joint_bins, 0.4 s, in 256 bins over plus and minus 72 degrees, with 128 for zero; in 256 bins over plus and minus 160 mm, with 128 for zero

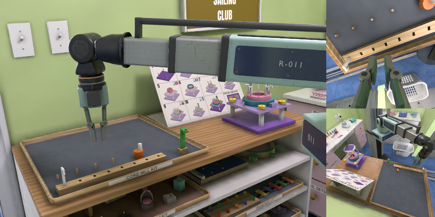R joints 14 95 91 91 0 -95 63, 672 -151 132, 0 0 -100, -97 -24 0, 13. Torso joints 614. Base. Camera 471 619 421, 3 -96 -28, -100 -2 -5

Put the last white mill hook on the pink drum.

119 125 146 146 127 131 112 35 128 128 128 128
